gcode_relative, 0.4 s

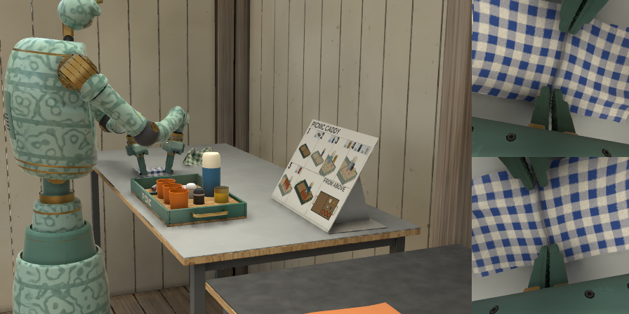R 430 11 18, -20 0 -98, -2 100 0, 2. L 332 13 19, 20 1 -98, 2 -100 0, 6. Base. Camera -257 -2447 556, 36 91 -19, 93 -37 0

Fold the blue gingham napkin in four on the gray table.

T1 G91 G1 X0.1 Y1.4 Z26.6 A0.0 B0.0 C0.0 S0.0
T2 G91 G1 X0.6 Y2.4 Z26.5 A0.0 B0.0 C-0.5 S0.8
